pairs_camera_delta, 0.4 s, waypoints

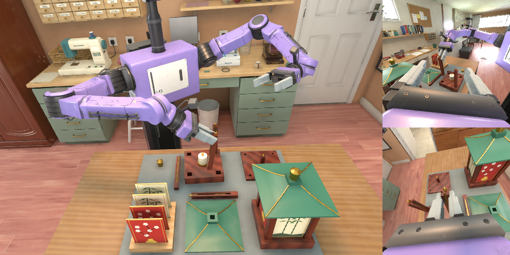R 67 33 777, 83 43 36, 3 61 -79, 17. L 275 -157 855, -85 41 -34, -48 -29 83, 94. Base. Camera 733, -7 -79 -61

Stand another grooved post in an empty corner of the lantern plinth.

R: position x=+15 y=+13 z=+22 rotation rx=-0.1 ry=+4.8 rz=-5.9 grip=-17 | L: position x=-1 y=+0 z=+1 rotation rx=+0.1 ry=+0.3 rz=-0.1 | base forward=-1 left=+0 turn_left=+0.0
